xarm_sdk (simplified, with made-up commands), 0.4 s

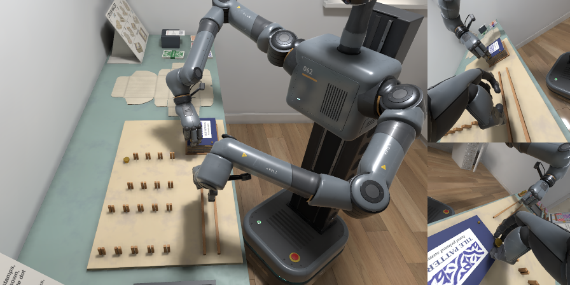R 428 -278 73, 0 0 -100, 26 97 0, 24, tips 17 26 124, 25 67 124, 6 67 125, -13 40 66. L 537 -36 79, -2 0 -100, 36 93 -1, 12, tips 17 -26 107, 26 -67 109, 6 -44 74, -13 -40 67. Base. Camera 924 459 814, -48 -59 -65, -80 60 3
right.set_servo_cartesian([428.5, -278.2, 72.6, -179.9, -0.1, 165.0])
right.set_gripper_position(216)
right.move_thumb(17.1, 26.4, 123.7)
right.move_index(25.4, 67.3, 124.4)
right.move_middle(5.6, 67.3, 124.9)
right.move_ring(-13.1, 39.9, 66.4)
left.set_servo_cartesian([537.0, -36.4, 79.4, -179.5, -1.0, 158.9])
left.set_gripper_position(110)
left.move_thumb(16.7, -26.2, 107.3)
left.move_index(25.8, -66.7, 108.8)
left.move_middle(5.6, -43.6, 74.4)
left.move_ring(-13.1, -40.2, 66.6)
base.move(0.0, 0.0, 0.0)

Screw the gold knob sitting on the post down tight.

right.set_servo_cartesian([430.3, -277.6, 73.6, -180.0, 0.2, 214.3])
right.set_gripper_position(215)
right.move_thumb(17.2, 26.5, 123.7)
right.move_index(25.1, 66.8, 124.4)
right.move_middle(5.6, 67.1, 125.0)
right.move_ring(-13.2, 39.8, 66.6)
left.set_servo_cartesian([537.5, -36.5, 79.0, -179.5, -1.1, 158.9])
left.move_thumb(16.8, -25.6, 107.3)
left.move_index(25.3, -66.8, 108.7)
left.move_middle(5.6, -43.6, 74.5)
left.move_ring(-13.2, -40.4, 66.3)
